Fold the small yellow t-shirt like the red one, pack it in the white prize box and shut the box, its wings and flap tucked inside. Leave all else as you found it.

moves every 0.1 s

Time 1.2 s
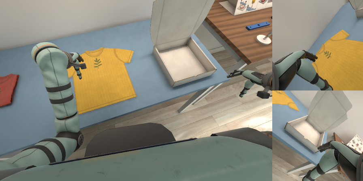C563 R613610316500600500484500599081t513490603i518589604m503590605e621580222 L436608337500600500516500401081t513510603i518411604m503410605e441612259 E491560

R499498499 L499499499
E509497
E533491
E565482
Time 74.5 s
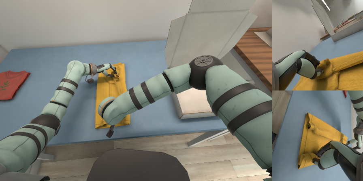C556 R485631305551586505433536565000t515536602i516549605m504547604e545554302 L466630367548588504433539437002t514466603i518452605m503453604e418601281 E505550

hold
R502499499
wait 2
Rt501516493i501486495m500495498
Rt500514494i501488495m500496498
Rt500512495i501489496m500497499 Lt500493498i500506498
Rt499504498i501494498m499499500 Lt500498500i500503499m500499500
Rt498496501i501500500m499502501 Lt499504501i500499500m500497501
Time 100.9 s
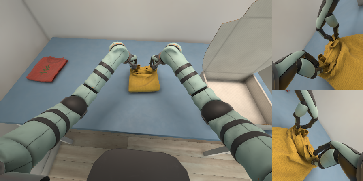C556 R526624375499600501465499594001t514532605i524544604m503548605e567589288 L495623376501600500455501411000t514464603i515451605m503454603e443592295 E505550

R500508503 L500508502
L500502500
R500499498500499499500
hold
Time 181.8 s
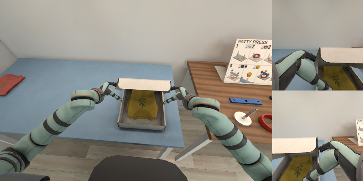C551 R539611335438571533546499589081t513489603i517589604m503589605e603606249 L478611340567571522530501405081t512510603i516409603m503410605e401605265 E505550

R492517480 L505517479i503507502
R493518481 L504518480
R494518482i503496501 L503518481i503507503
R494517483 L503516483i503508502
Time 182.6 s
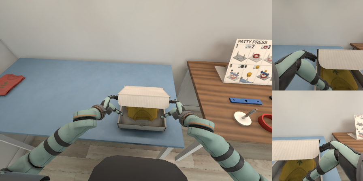C551 R537622324438571533546499589081t513489603i517587605m503589605e600611235 L479623329567571522531501405081t512510603i517411604m503410605e401610251 E505550

Ri504498501 Li503512503
Li503513503
Li503513503
Ri503498501
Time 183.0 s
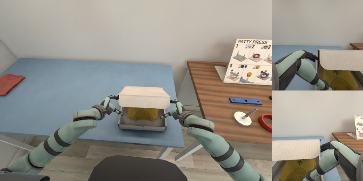C551 R537623324438571533546500589081t513489603i518590604m503589605e600611234 L479623329567571522530501405081t512510603i518416605m503410605e401610251 E505550

Li502511502
hold
Li501509502
hold
Ri503495502
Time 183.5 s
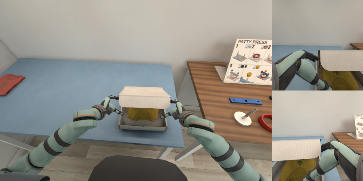C551 R537623324438571533546500589081t513489603i518590604m503589605e600611234 L479622329567571522530501405081t512510603i518418606m503410605e401610251 E505550

Li501508501
Li501507501
Ri503494502
Li501505501
hold
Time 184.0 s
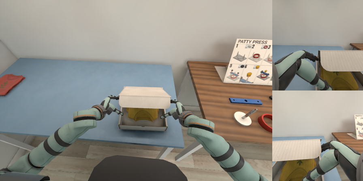C551 R537623324438571533546500589081t513489603i518590604m503589605e600611234 L479622329567571522530501405081t512510603i518419606m503410605e401610251 E505550

Li500505501
Ri503494502
Ri503493502 Li500505501
Li501504501
hold
Li502504500
Li502504500
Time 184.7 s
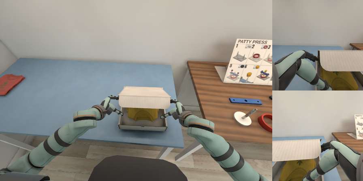C551 R537623324438571533546500589081t513489603i518589604m503589605e600611234 L479622329567571522530501405081t512510603i517418606m503410605e401610251 E505550

Ri503494502 Li502503500
hold
Li501504501
Li501505501
Li501506501
hold
Li502507502
Li502508502
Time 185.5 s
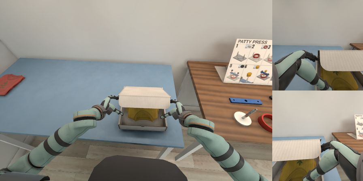C551 R537623324438571533546500589081t513489603i518589604m503589605e600611234 L479622329567571522530501405081t512510603i517418606m503410605e401610251 E505550

hold
hold
hold
Ri503493501 Li501507501
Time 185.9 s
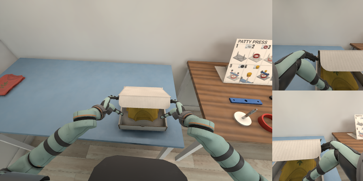C551 R537623324438571533546500589081t513489603i518589604m503589605e600611234 L479623329567571522530501405081t512510603i518418606m503410605e401610251 E505550

Ri503493502
Ri503492502
Ri503492502
Ri502490502
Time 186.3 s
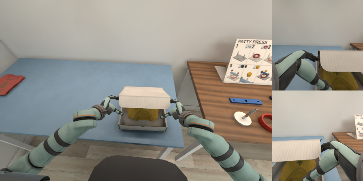C551 R537623324438571533546500589081t513489603i518587604m503589605e600611234 L479623329567571522530501405081t512510603i517419606m503410605e401610251 E505550

Ri502490502
Ri502490502
Ri502490502
Ri502490502
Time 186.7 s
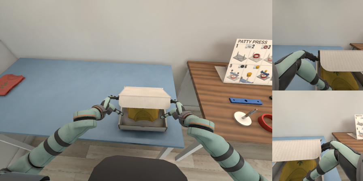C551 R537623324438571533546500589081t513489603i518582605m503589605e600611234 L479623329567571522530501405081t512510603i517420606m503410605e401610251 E505550

Ri502491502 Li502505501
hold
hold
Ri501496501
hold
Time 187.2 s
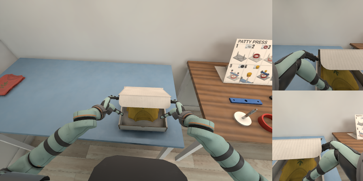C551 R537623324438571532546500589081t513489603i518578607m503589605e601610235 L479623329567571522530501405081t512510603i518420606m503410605e401610251 E505550

Ri501497500
Ri501498500
Ri501499500
Ri501500500 Li501504501
hold
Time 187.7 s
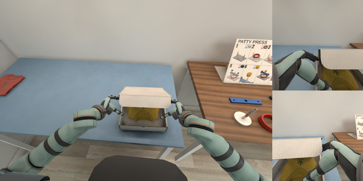C551 R536623324438571532546500589081t513489603i518579607m503589605e601610235 L480623329567571522530501405081t512510603i518420606m503410605e401610251 E505550

Ri501500500
Li500503500
hold
Ri501499500 Li500502500
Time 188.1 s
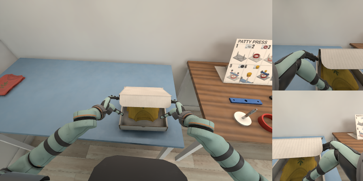C551 R536623324437571532546500589081t513489603i517580606m503589605e601610235 L480622329567571522530501405081t512510603i518419606m503410605e401610251 E505550

hold
hold
Li500503501
hold
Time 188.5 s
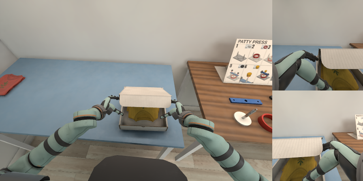C551 R536623324437571532546500589081t513489603i517581606m503589605e601610235 L480622329567571522530501405081t512510603i517419606m503410605e401610251 E505550

Li500504501
hold
hold
Ri502498501 Li501503500
hold
Ri502497501 Li501502500
hold
Li501503501
Ri502498500 Li501504501
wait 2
Ri501498500
Li500505501
hold
Ri501497501
